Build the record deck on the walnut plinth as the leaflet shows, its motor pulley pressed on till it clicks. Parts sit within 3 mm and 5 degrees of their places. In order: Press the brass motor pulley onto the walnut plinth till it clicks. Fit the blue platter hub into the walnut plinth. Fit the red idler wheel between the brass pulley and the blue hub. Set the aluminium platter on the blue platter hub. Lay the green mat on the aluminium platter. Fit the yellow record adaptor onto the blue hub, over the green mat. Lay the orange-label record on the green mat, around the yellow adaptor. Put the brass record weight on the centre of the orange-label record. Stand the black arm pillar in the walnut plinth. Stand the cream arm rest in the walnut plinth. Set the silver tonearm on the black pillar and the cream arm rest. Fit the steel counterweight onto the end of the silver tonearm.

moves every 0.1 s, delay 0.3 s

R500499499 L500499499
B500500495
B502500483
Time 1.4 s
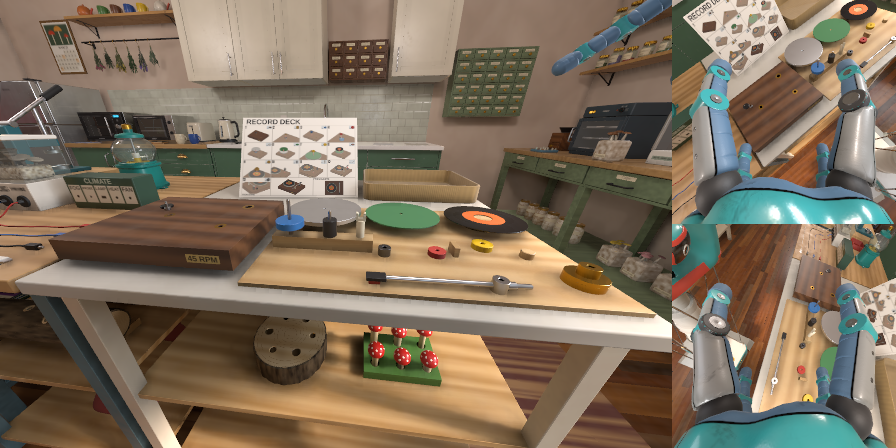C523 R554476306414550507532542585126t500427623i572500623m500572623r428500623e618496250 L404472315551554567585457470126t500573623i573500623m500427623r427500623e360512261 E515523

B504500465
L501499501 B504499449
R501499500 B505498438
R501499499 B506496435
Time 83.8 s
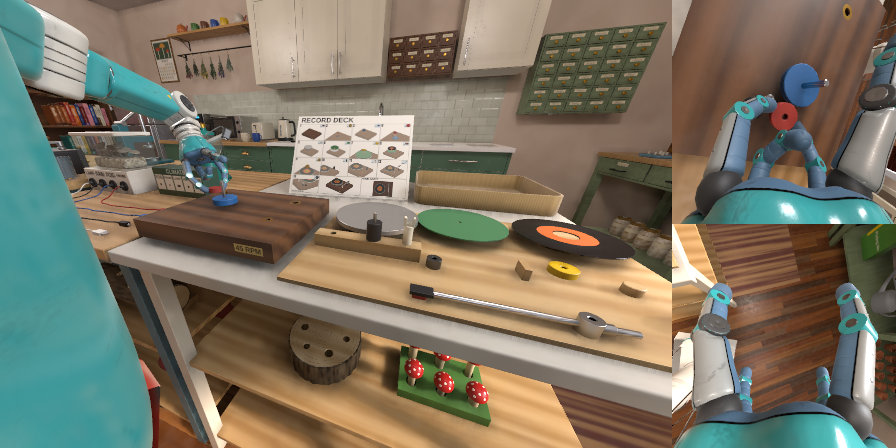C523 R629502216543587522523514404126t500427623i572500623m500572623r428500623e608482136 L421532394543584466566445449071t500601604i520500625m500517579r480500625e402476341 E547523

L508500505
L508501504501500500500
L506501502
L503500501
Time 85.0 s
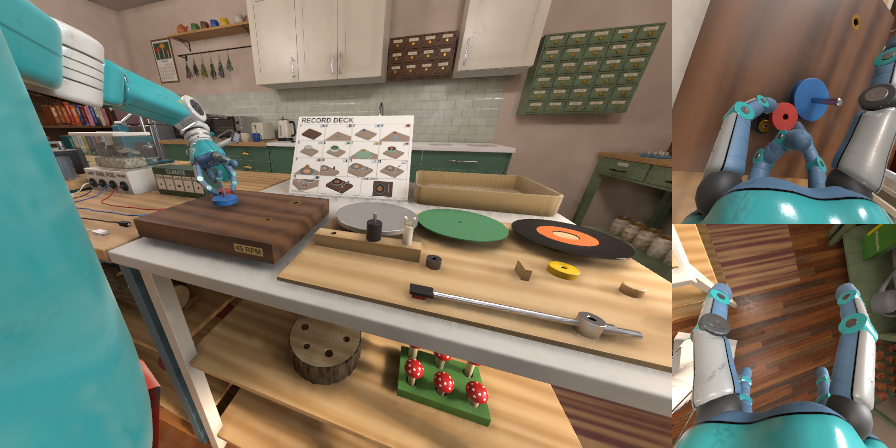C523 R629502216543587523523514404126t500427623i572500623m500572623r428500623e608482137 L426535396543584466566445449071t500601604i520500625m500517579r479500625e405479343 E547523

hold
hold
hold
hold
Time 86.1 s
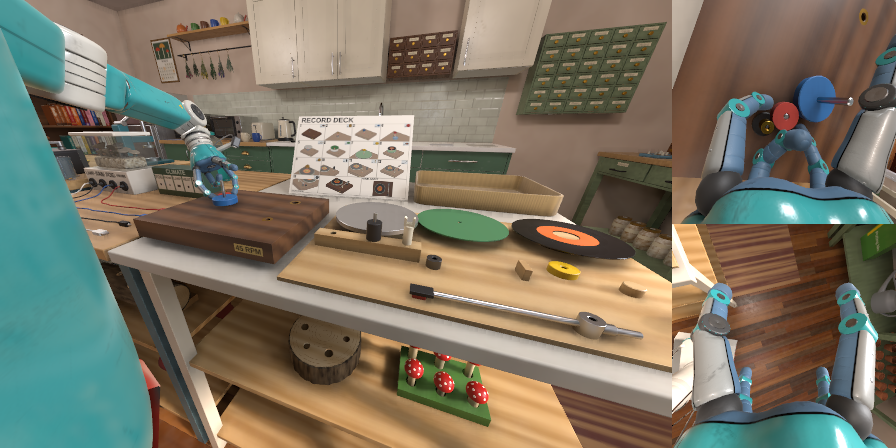C523 R629502216543587522523514404126t500427623i572500623m500572623r428500623e608482136 L425537396543584466566446449071t500602603i526500624m500517579r472500624e406480343 E547523

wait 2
R499498502 L500493500
R499496505501500500500 L500487500
R499494509 L502481498504499502500
R499494510501499501500 L504480496507499504500
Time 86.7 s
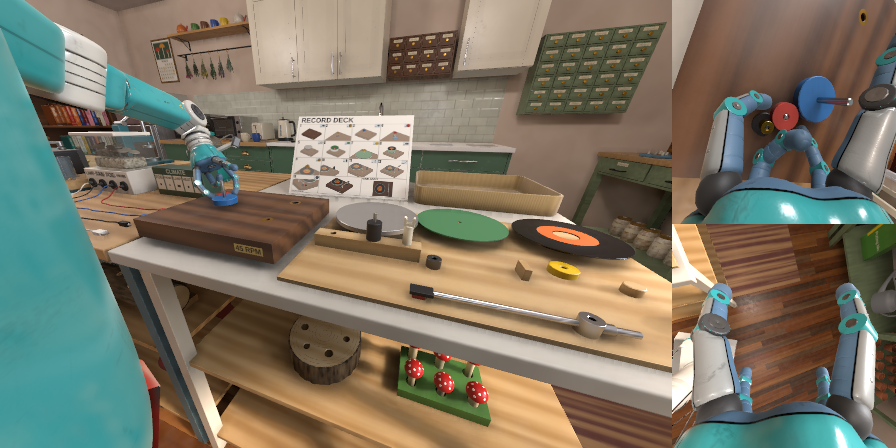C523 R629502216543587522523514404126t500427623i572500623m500572623r428500623e608482137 L426536396543584466566446449071t500602603i527500624m500517579r471500624e406479343 E547523

R499495505 L503486496505499503500
R499498501
hold
hold
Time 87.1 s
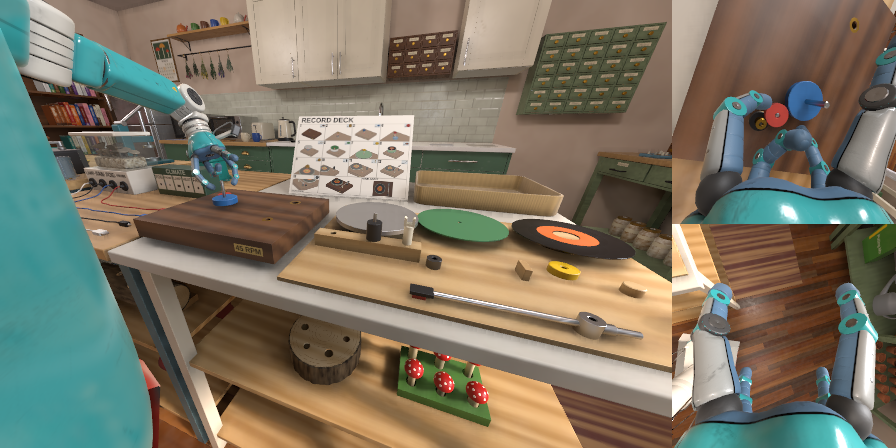C523 R629500220542587524523515404126t500427623i572500623m500572623r428500623e609482140 L427530395540587472569452446072t500602603i527500624m500517579r471500624e401472340 E547523

hold
hold
R500499500 Le498505498
Le497509498
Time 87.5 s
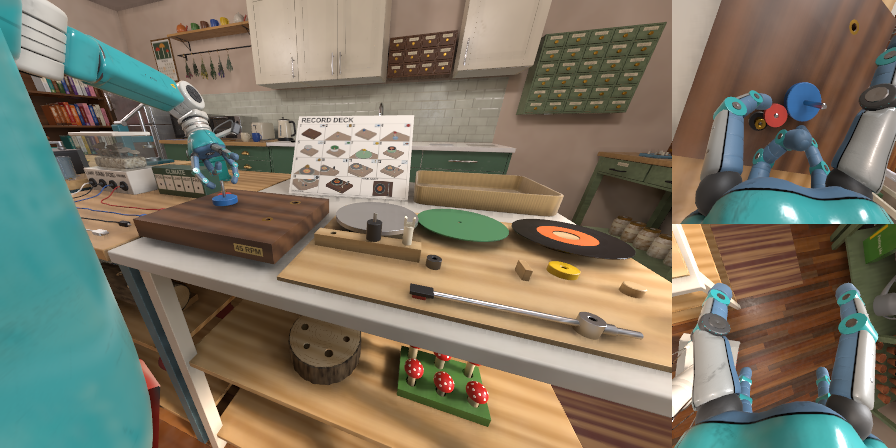C523 R629500220542587524523515404126t500427623i572500623m500572623r428500623e609482141 L427529395540588473569452446072t500602603i527500624m500517579r471500624e400470339 E547523

Le497512499
Le496513498
Re500500499 L499499500501500500500e497514498
Le497516498
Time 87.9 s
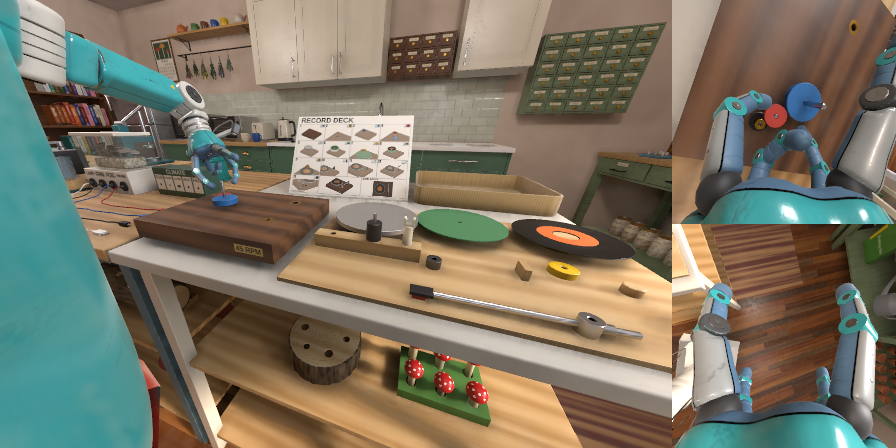C523 R629500220542587524523515404126t500427623i572500623m500572623r428500623e609482141 L427530395540588473569452446071t500602603i527500624m500517579r471500624e399472339 E547523

Le499517500
Le500516499
Le501517499
L499498500e503517500
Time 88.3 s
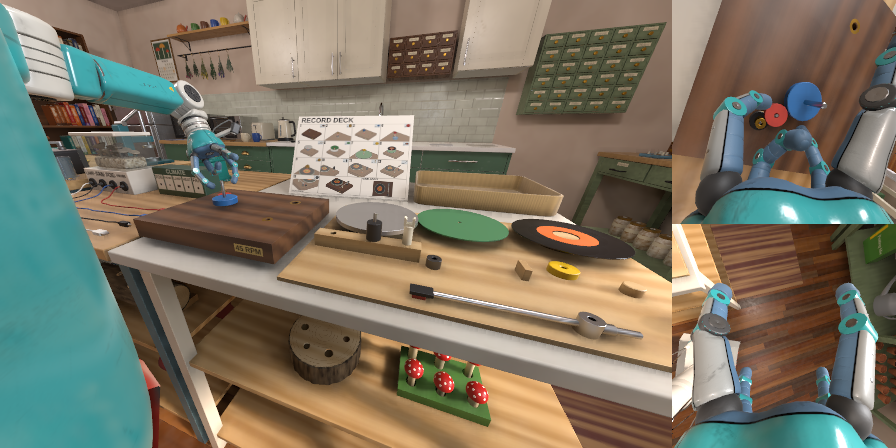C523 R629500220542587524523515404126t500427623i572500623m500572623r428500623e609482141 L427529395540588473569452446071t500602603i527500624m500517579r471500624e398478338 E547523

Le505517501
Le506517502
hold
hold
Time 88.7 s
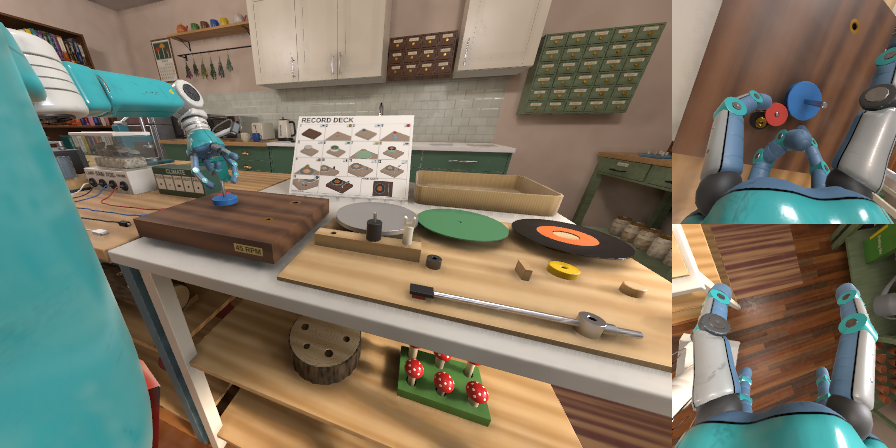C523 R629500220542587524523515404126t500427623i572500623m500572623r428500623e609482141 L427529395540588473569452446071t500602603i527500624m500517579r471500624e398485338 E547523

hold
hold
R499497502 L501495499503500502500
R499496506501500500500e502495504 L504491497507499503500
R499494509e503490505 L506488495510498505500e477486485
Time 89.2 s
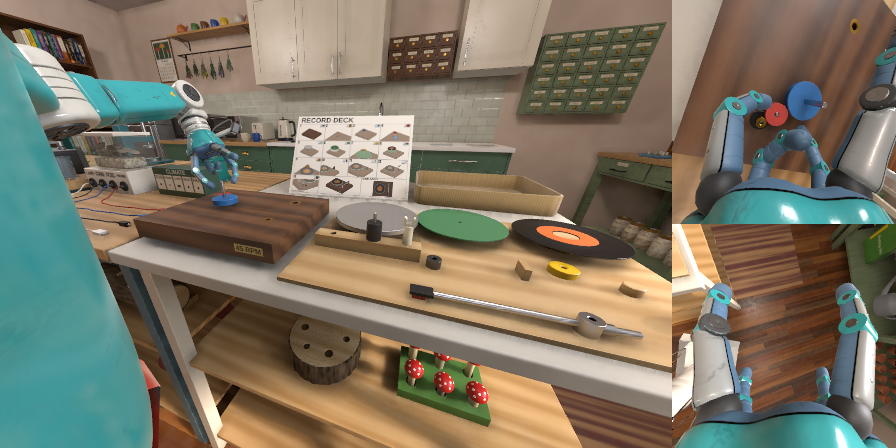C523 R629500220542587524523515404126t500427623i572500623m500572623r428500623e609482141 L427529395540588473569452446071t500602603i527500624m500517579r471500624e400489338 E547523

R499492511502500500500e504493509 L509484493513498507500e475482481
R499491515503500500500 L512479491517497509500e475484480
R499491518 L515476490520497511500e479487482
R499488521502499501500e506494521 L518471489522497512500
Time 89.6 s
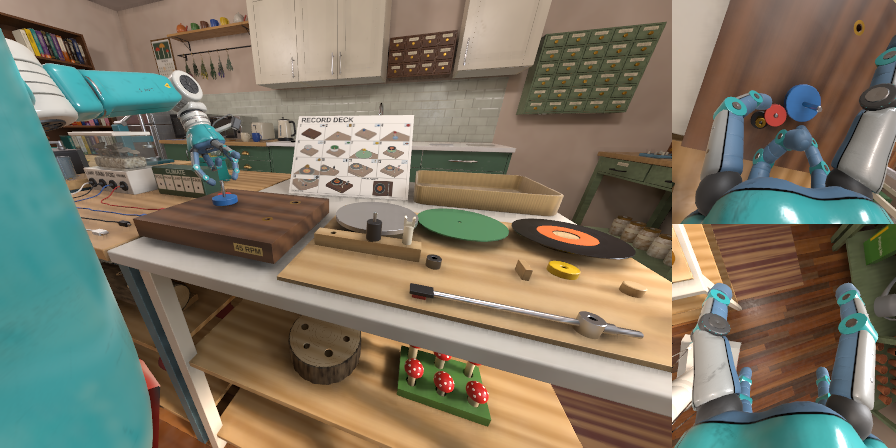C523 R629499223542587525523516404126t500427623i572500623m500572623r428500623e611479143 L429526394535593484573463442071t500602603i527500624m500517579r471500624e391484332 E547523

R498487523503499501500e505489520 L521466488523497511500
R498487524504500500500e505494521 L524462487519497508500
R498487524504500500500e504497524 L525460487513498504500
R499488523503499501500 L525461488510499503500
